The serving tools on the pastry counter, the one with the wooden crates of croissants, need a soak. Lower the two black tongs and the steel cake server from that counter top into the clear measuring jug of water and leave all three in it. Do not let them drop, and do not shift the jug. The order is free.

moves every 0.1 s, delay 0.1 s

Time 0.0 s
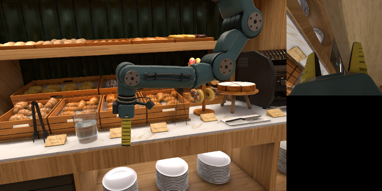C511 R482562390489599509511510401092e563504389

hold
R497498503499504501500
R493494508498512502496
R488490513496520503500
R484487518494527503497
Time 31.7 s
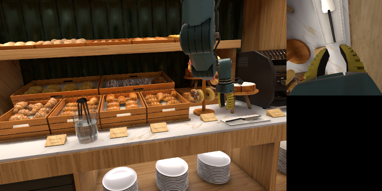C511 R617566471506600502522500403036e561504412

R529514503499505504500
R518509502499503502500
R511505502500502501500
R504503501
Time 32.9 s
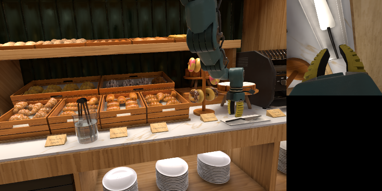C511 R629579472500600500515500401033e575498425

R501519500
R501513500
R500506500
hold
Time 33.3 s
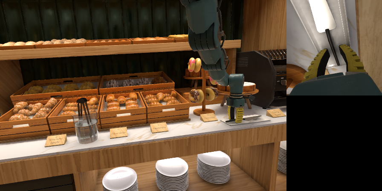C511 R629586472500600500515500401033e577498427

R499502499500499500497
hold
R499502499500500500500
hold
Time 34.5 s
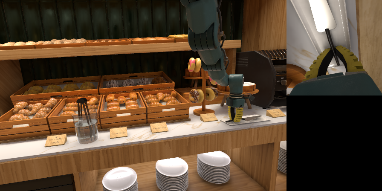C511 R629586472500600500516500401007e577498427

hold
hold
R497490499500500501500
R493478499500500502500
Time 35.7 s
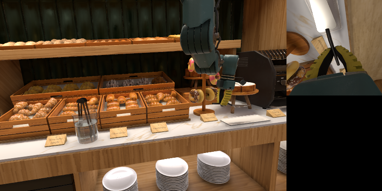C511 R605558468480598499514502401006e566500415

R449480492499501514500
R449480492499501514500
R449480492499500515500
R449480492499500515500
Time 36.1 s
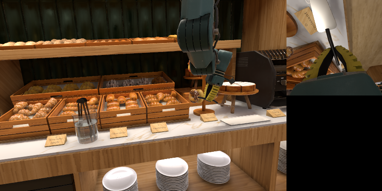C511 R583550464462592498511503401006e559500407

R450479492499501514500
R449479492499501514500
R449480492499501514500
R449480492500501514500
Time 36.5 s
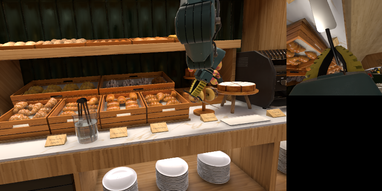C511 R562541459445583497510503401006e553494399

R449480492500501514500
R449480492499501514500
R449479493499501514500
R449479492500501514500
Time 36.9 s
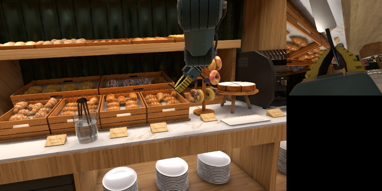C511 R540533455430572497507503400006e549491389

R449479492500502515500
R450480492499502515500
R450479492499501514500
R449479492500501514500
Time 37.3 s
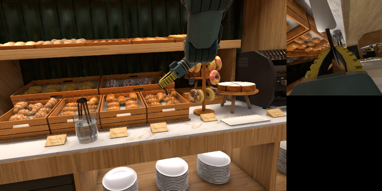C511 R519524451418557498505503400006e546489380

R449479492500501514500
R450480492500501514500
R450479492500501514500
R450479492499502514500
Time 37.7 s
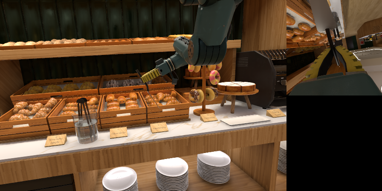C511 R497516447408540498503503400006e548490372

R450479492499502513500
R449480493500502513500
R449482494500501513500
R448486495500501511500
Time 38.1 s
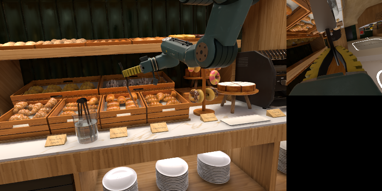C511 R476507443402522499501502400006e553493370

R447490497500502510500
R447493499499502509500
R447497501499501507500
R448499502500501505500
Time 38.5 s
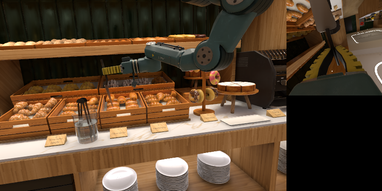C511 R453503441400508500500500400006e555495377

R456500502500501504500
R467501501500501503500
R479501501500501502500
R489500500
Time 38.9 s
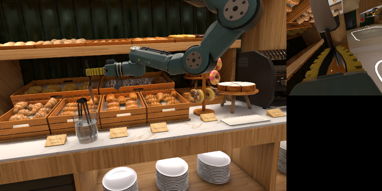C511 R436504441400503501499500400006e549498386

R495500500
hold
hold
hold
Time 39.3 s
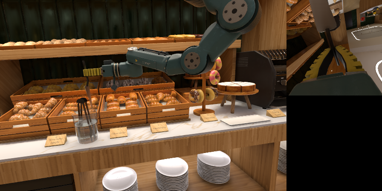C511 R434504441400502501499500400006e547498387

hold
R500508501
R500517501
R500527500
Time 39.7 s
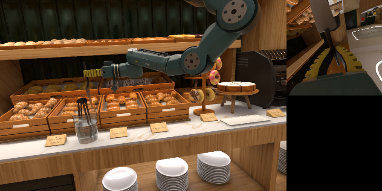C511 R434506441400502501499500400006e547498388

R500533500
R500536500
R500536500
R500536500
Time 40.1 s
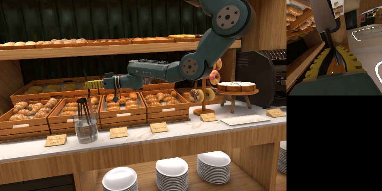C511 R434520441400502501499500400006e546503388

R500535500
R500531500500500500500
R501527500
R501522500
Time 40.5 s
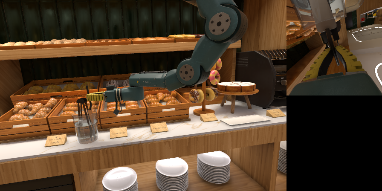C511 R434534441400502501499500400006e544507390

R500517500
R500515500
R500514500
R500512500
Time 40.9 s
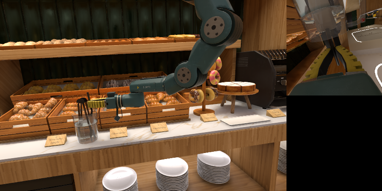C511 R434542441400502501499500400006e543509392

R500509500
hold
hold
hold
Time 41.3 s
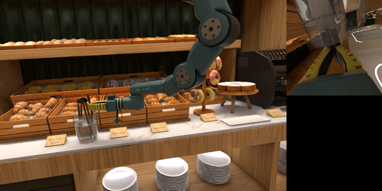C511 R434544441400502501499500400006e542510393

R501503500500500500523
hold
hold
hold
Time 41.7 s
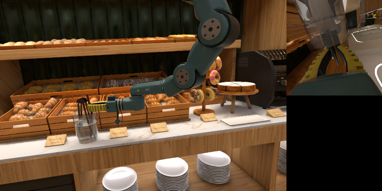C511 R434545441400501501499500400025e542510393

hold
hold
R507500499500500499505
R521499499
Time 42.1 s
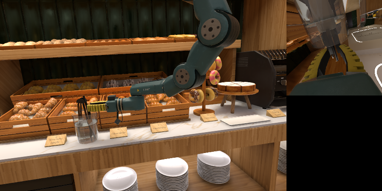C511 R434545441400502501499500400031e542510393

R534496498500500500516
R540491498
R542485498500500501528
R543481498
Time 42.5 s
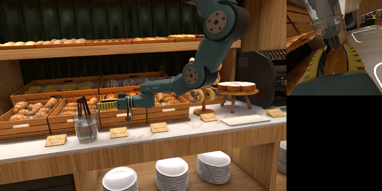C511 R449542441400502501499500400056e548509386

R534484498
R516491499
R503497500
hold
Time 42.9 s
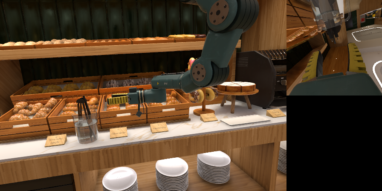C511 R460537441400502502498500400074e553507378

hold
hold
hold
hold
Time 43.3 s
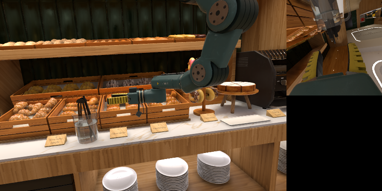C511 R460537441400502501499500400074e553507378

hold
hold
hold
hold
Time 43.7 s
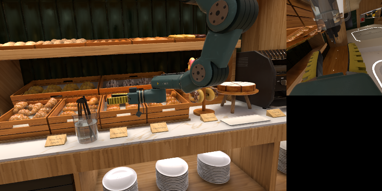C511 R460537441400502501499500400074e553507378

hold
hold
hold
hold
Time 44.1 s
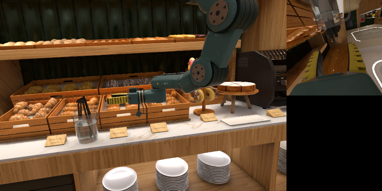C511 R460537441400502501499500400074e553507378

hold
hold
hold
hold
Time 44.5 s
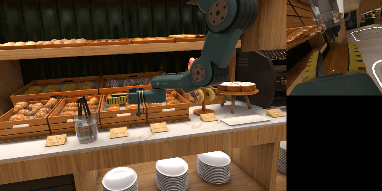C511 R460537441400502501499500400074e553507378

done
